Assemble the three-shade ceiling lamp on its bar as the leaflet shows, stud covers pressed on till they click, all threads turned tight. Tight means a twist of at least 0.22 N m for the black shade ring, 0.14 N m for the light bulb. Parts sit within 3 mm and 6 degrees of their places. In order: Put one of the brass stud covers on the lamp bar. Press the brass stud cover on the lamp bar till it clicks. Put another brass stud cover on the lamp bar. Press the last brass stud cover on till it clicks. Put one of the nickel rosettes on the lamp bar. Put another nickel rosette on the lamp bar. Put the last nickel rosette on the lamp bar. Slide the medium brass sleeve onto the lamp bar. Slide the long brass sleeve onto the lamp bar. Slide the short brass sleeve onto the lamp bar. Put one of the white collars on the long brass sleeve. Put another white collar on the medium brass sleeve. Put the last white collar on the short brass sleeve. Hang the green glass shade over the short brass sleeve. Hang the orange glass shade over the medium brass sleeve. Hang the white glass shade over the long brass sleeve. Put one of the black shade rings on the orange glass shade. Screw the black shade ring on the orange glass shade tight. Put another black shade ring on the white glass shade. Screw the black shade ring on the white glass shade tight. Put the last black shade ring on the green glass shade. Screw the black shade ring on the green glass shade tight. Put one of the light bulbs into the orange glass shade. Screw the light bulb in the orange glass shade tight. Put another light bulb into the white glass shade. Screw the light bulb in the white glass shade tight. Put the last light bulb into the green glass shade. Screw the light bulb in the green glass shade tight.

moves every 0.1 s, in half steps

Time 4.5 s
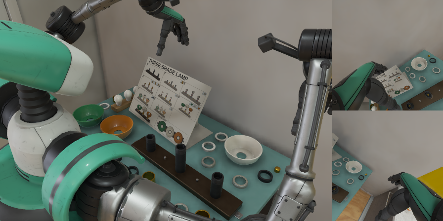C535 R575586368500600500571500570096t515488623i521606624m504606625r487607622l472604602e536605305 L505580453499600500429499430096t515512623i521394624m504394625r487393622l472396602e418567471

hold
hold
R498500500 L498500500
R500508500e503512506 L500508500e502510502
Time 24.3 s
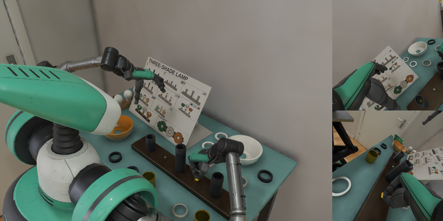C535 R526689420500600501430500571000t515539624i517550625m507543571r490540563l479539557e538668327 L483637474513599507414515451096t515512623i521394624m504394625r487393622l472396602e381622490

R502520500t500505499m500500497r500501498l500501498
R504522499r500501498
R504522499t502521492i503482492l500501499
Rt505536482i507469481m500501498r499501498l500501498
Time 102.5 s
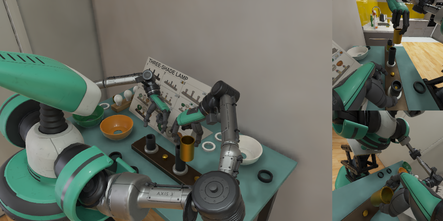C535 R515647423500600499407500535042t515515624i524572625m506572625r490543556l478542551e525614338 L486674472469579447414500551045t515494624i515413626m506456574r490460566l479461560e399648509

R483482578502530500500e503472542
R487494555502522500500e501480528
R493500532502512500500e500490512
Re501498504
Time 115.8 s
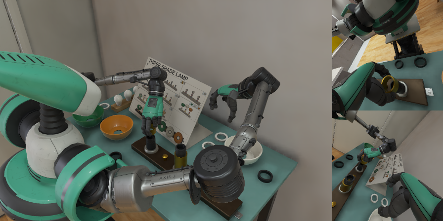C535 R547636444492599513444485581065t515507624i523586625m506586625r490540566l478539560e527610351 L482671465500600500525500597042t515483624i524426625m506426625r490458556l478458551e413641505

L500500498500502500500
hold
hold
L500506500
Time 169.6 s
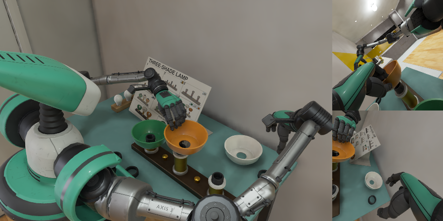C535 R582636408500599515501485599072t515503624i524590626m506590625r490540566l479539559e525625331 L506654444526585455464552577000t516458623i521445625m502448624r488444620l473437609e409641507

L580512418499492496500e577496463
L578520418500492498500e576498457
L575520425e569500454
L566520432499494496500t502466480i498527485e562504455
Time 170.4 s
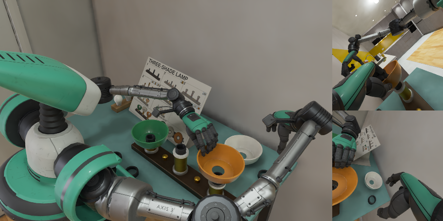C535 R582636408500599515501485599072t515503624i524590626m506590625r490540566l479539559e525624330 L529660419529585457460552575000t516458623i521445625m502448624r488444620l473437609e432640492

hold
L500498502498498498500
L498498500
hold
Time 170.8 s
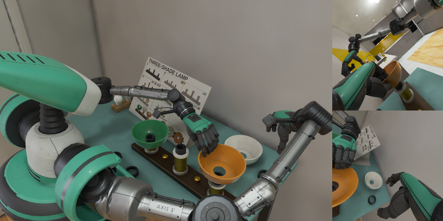C535 R582636408500599515501485599072t515503624i524590626m506590625r490540566l479539559e525625331 L530660419530585457459553575000t516458623i521445625m502448624r488444620l473437609e432640492

hold
Lt501466481
L498498500499500496500
L496502501497500496500
L496508499495500495500
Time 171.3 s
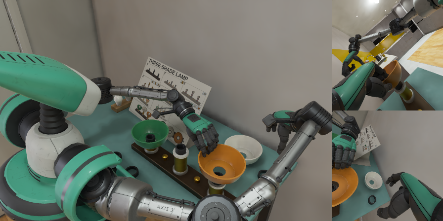C535 R582636408500599515501485599072t515503624i524590626m506590625r490540566l479539559e525625331 L530660419531585456460553574000t515458623i521445625m502448624r488444620l473437609e431641492

L493518497493500493500
L491524497493500493500
L492524499495500495500
L496520501497500496500
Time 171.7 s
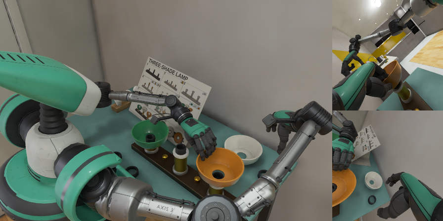C535 R582636408500599515501485599072t515503624i524590626m506590625r490540566l479539559e525625331 L529665419534582453461557572000t515458623i521445625m502448624r488444620l473437609e429646493

L498522500
L498524500
L498522498
L498516500
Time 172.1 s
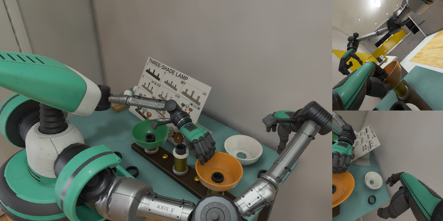C535 R582636408500599515501485599072t515503624i524590626m506590625r490540566l479539559e525625331 L529669419534581453462558572000t515458623i521445625m502448624r488444620l473437609e429650493

L500508500
Lt500467481i498528484l500502500
hold
hold
Lt499482492i499515493m502506497r500501500l500501500
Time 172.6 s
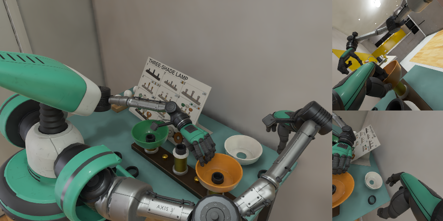C535 R582636408500599515501485599072t515503624i524590626m506590625r490540566l479539559e525625331 L529671419534581453462558572000t515458623i521445625m502448624r488444620l472438609e429651492

Lt501500500i500501500m500501500r500499500l500499500
Lt500501500i500499500m500499500
L498496500t500501500i500499500m499498500r500498500l500498500
L498496500t499501499i500498499m500498499r500498500l500497500
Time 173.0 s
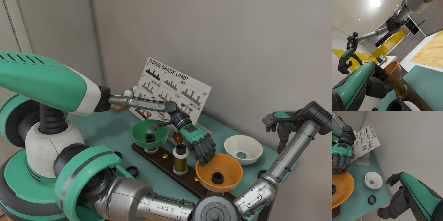C535 R582636408500599515501485599072t515503624i524590626m506590625r490540566l479539559e525625331 L529671419534581453462558572001t516461624i521443626m502446625r488443620l473436609e429651492

Lt500502500i500498500m499497500r500497500l500497500
Lt500509500i500492499m500491500r500494500l500492500
L500498500t500513501i500489500m500490500r500488501l500490500
Lt500511501i500492500m500490501r500491501l500493500
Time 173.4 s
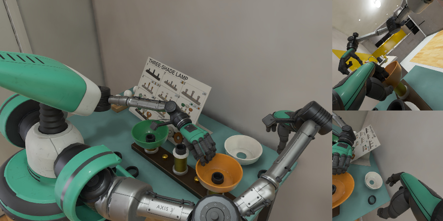C535 R582636408500599515501485599072t515503624i524590626m506590625r490540566l479539559e525625331 L529670419535581453462558572016t515468624i521436625m502438624r487436621l473428609e429651492

Lm500494501r500496501l500498500
R498498502 Lm501497501l500502500
R489496510500492500500 L498492500m502499500l500504500
R479494520500480500500 L496480503e499480506
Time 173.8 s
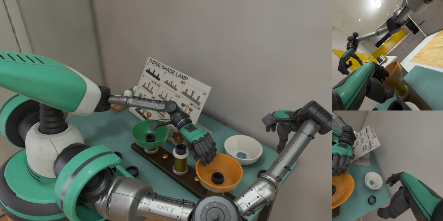C535 R582636409500599515499485599072t515503624i524590626m506590625r490540566l479539559e525624331 L529670419535581453462558572027t515475625i521432625m503433625r487432622l473427609e429651492

R462492539498460500500 L495462505
R448494555498446500500 L495448505
R440498565498438500500 L495440505
R441502560500440500500 L497438507
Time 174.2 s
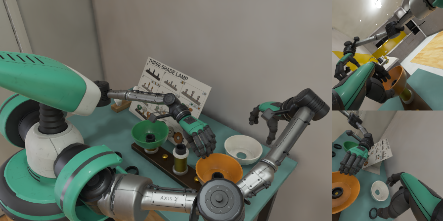C535 R572635419495599514466486593072t515503624i524590626m506590625r490540566l479539559e528622341 L528661419535581453462558572027t515475625i521432625m504433625r487432622l473429609e428645494

R453506546500452502500 L498448502
R469506532500468502500 L500464500
R484504515 L500480498
R495500505500496500500
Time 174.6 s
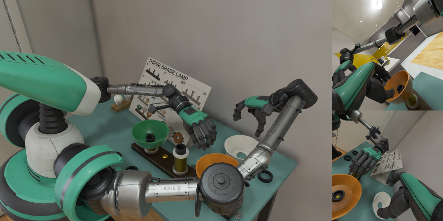C535 R565636426491599512444485582072t515503624i524590626m506590625r490540566l479539559e530622350 L528653420535581453462558572027t515475625i521432625m504433625r487432622l473429609e429641494

hold
hold
hold
B500493500
B500482500
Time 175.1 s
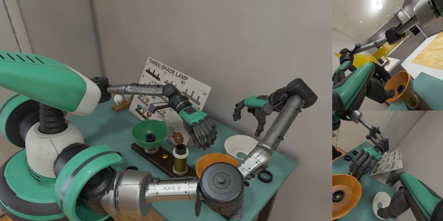C535 R565636426492599512444486582072t515503624i524590626m506590625r490540566l479539559e530622350 L528652420535581453462558572027t515475625i521432625m504433625r487432622l473429609e429641494

B499470500
B499460500
B499452500
B499449500
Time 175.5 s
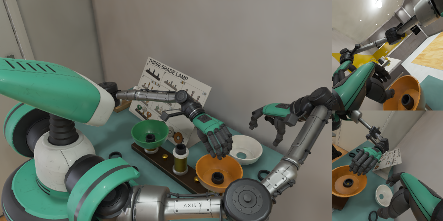C535 R578636413491599512444485582072t515503624i524590626m506590625r490540566l479539559e541622339 L540653406535581453462558572027t515475625i521432625m504433625r487432622l473429609e440641483

B499451500
B499456500
B499464500
R494498503 B499475499
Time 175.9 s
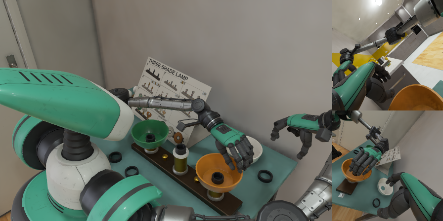C535 R590636400491599512444485582072t515503624i524590626m506590625r490540566l479539559e553622326 L552653394534581453462558572027t515475625i521432625m504433625r487432622l473429609e452641470

B500487500
hold
L493498507
hold
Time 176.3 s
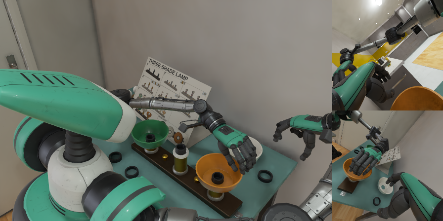C535 R590636400491599512444485582072t515503624i524590626m506590625r490540566l479539559e555622323 L553653393535581453462558572027t515475625i521432625m504433625r487432622l473429609e454641467

hold
hold
Ri500501500
Rt500497500i499505500m500502500r500499504l500499501
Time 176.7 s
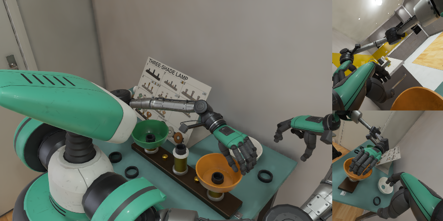C535 R590636399491599512444485582073t515503624i524590626m506590625r490540566l479539559e555622323 L553653393535581453462558572027t515475625i521432625m504433625r487432622l473429609e454641467

Rt500492500i498510500m499507501r499499521l501496511
Rt500487499i497513499m498513500r497522548l499507535
Rt500488499i498508499m498513500r497551551l495538547
Ri499505499m499509500r498563532l491565530
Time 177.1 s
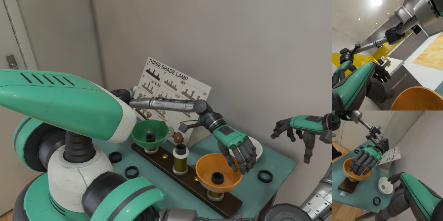C535 R590636399491599512444485582096t515489623i521604625m504604625r487572621l476558605e555622323 L553653393535581453462558572027t515475625i521432625m504433625r487432622l473429609e454641467

Rm499504500r500546508l493556507
Rr501519498l499526496
Rr500508498l501508497
R499504506t500509502i500495501m500495500r500497499l501485505 L497498505
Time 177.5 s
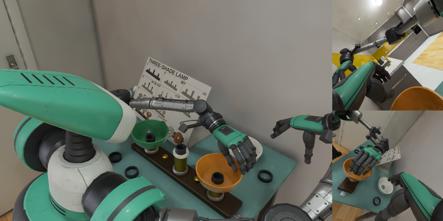C535 R590636399491599512444485582096t515488623i521604625m504606626r488605622l472601604e555622323 L553653393535581453462558572027t515475625i521432625m504433625r487432622l473429609e454641467

R499514516502500502500t500515502i500490501m500490500r500490500l500491504 L490492516502498502500
R495530533505502503500t500515501i500490500m500489500r500488500l500491503 L480486536505496503500
R493550556507504505500t500510500i500493499m500489500r500488500l500494500 L465478557505492505500
R492566572507504505500t500508499i500492499m500489500r500488500l500491500 L454472577507490507500e442470542
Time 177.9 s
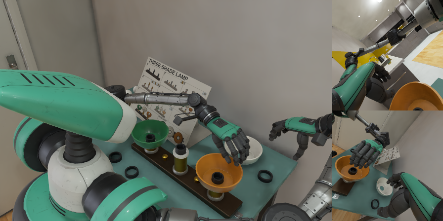C535 R590644408489598515446481582072t515505625i521592626m504592626r488590622l473584610e556625325 L548650402534583457458555572027t515475625i521432625m504433625r487432622l473429609e449639472

R491576581509504505500t500510500i500489500m500488500r500488500 L446468590509490507500e432464544
R491582583511504504500t500511500i500489500m500488500r500488500l499492499 L443468595510490509500e429464538
R493586580511506504500t500511500i500488500m500488500r500488500l500491500 L441468597508490511500e428470532
R492588576509506505500t500509500i500488500m500488500r500488500l500497500 L441470597510488511500e428472528
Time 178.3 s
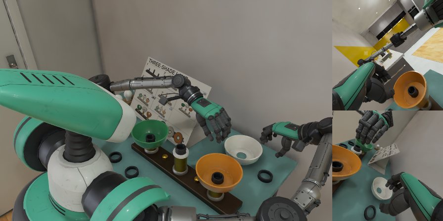C535 R588660425486597522449474582045t515517625i521577626m504577626r488575622l473573609e557631333 L537644421532588465449548572027t515475625i521432625m504433625r487432622l473429609e435632480

R494592574509504505500t500509500i500489500m500489500r500495500l500496500 L439474599510488511500e429476524
R494592574509504505500t500502499i500498499m500499499r500497500l500499500 L439478599510488511500e432482519
R495584570511504504500t500499500i500498500m500498500r500498500l500499500 L442476601508490511500e435482513
R493574558509504503500t500503500i500498500m500498500l500499500 L441480599508490511500e443486510
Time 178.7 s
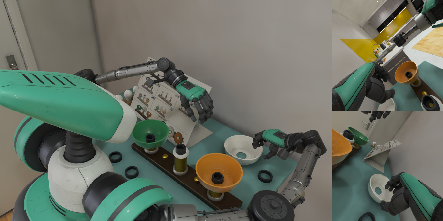C535 R587678439483595528452468582035t515521624i521571625m504571625r488569622l472572610e556640344 L525639442529592473440540570027t515475625i521432625m504433625r487432622l473429609e421628484

R496552539506504501500t500504500i500497500m500497500 L439480599508488511500e442482506
R498534523t500501500 L439488599508488513500
R500510510t500502500i500499500m500499500 L439486599508488513500
Rt500506499i500497500m500498500 L439492599508488513500
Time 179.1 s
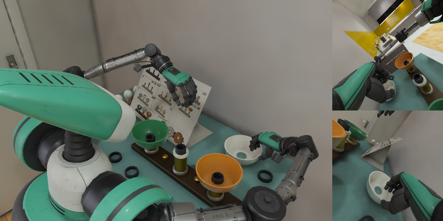C535 R586684444483594530454466582029t515525624i521568625m504568625r488568622l472571609e555643349 L512637463524595480432531566027t515475625i521432625m504433625r487432622l473429609e409626485

Rt500502500i500499500m500499500 L442492601508488513500
L442496601508488513500e465488498
Ri500501500 L442498601508488513500e471484497
Ri500501500 L443498599508488511500
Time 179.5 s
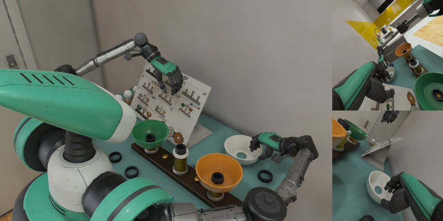C535 R587684444483594530454466582026t515526624i521567625m504568625r488568622l472571609e555643349 L501636484518598487424522561027t515475625i521432625m504433625r487432622l473429609e402624485

Rt500499500 L448500590506490511500
L456504574506492511500
L468504554503494508500
L483500531503496504500
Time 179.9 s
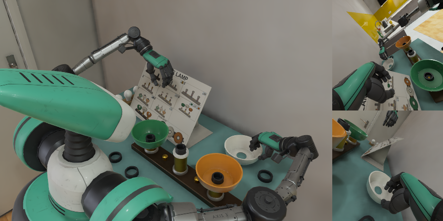C535 R587684444483594530454466582027t515526624i521568625m504568625r488568622l472571609e555643349 L492637498513599491420516558027t515475625i521432625m504433625r487432622l473429609e400624485

L492500513
hold
hold
hold
R500512500
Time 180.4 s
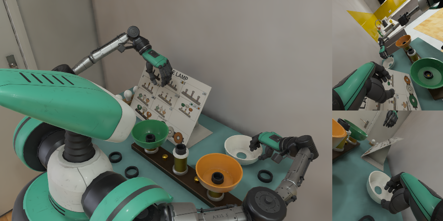C535 R587684444483594530454466582027t515526624i521568625m504568625r488568622l472571609e555643349 L492637499512599491419515557027t515475625i521432625m504433625r487432622l473429609e400624485

R498526500
R498538500
R500540500502500502500
R500534500
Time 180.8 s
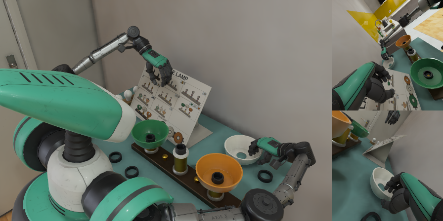C535 R586692444482594530454465581027t515526624i521568625m504568625r488568622l472571609e554646350 L492637499512599491419515557027t515475625i521432625m504433625r487432622l473429609e400624485

R500524500500500500500
R500510500
hold
hold
Rt500503500i500498500m500497500r500497500l500497500
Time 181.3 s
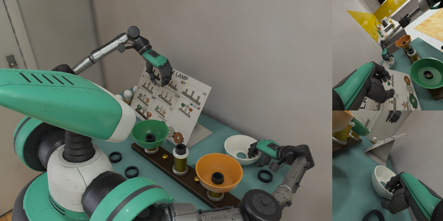C535 R586694444483594530454465582027t515526624i521568625m504568625r488568622l472571609e554648351 L492637499512599491419515557027t515475625i521432625m504433625r487432622l473429609e400624485

Rt500505500i500496500m500495500r500495500l500495500
Ri500496500m500495500r500495500l500495500
Rt500504500i500496500m500495500r500495500l500501500
Rt500504500i500496500m500495500r500495500
